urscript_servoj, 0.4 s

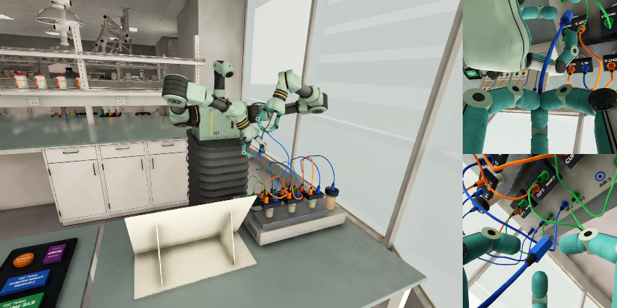R joints 118 17 -104 130 -114 53 98, 364 90 314, 19 52 -84, -96 -10 -28, 43, tips 0 -30 133, 26 15 133, -25 15 133. L joints 107 38 -72 113 -98 102 150, 417 69 432, 8 -42 -90, -16 89 -43, 0, tips 0 8 133, 7 -4 133, -6 -4 133. Torso joints 419. Base. Camera 1238 -442 658, -86 38 -33, 39 92 4
servoj([2.0516, 0.2913, -1.8181, 2.2639, -1.9893, 0.9187, 1.7074]) # right
rq_move(177) # right
set_thumb([0.000, -0.030, 0.133]) # right
set_index([0.026, 0.015, 0.133]) # right
set_middle([-0.025, 0.015, 0.133]) # right
servoj([1.8697, 0.6616, -1.2577, 1.9737, -1.7061, 1.7766, 2.6236]) # left
rq_move(255) # left
set_thumb([0.000, 0.008, 0.133]) # left
set_index([0.007, -0.004, 0.133]) # left
set_middle([-0.006, -0.004, 0.133]) # left
set_torso([0.419])
set_base([0.000, 0.000, 0.0000])

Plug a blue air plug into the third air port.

servoj([2.0458, 0.2883, -1.8219, 2.2559, -1.9925, 0.9163, 1.7032]) # right
rq_move(194) # right
set_thumb([0.000, -0.023, 0.133]) # right
set_index([0.021, 0.012, 0.133]) # right
set_middle([-0.020, 0.013, 0.133]) # right
rq_move(230) # left
set_thumb([0.000, -0.010, 0.119]) # left
set_index([-0.015, 0.009, 0.111]) # left
set_middle([0.015, 0.009, 0.111]) # left
set_base([0.000, 0.000, -0.0003])
